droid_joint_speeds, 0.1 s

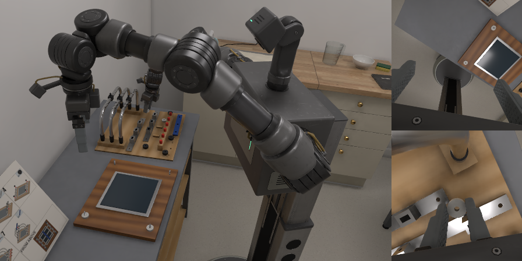R joints 82 84 -120 75 -43 2 -60, 365 -740 67, 17 -12 -98, -56 -83 1, 25. L joints 135 -12 -146 48 -82 74 131, 594 98 538, 0 0 -100, 0 -100 0, 110. Torso joints 869. Base. Camera 502 821 1054, -21 -79 -58, -98 21 7

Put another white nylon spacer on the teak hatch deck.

[0.09, 0.14, 0.20, 0.91, -0.24, -0.38, -0.51, 1.00, 0.00, -0.01, -0.03, -0.01, 0.02, 0.03, 0.01, 0.00, 0.000, 0.000, 0.000, 0.00]
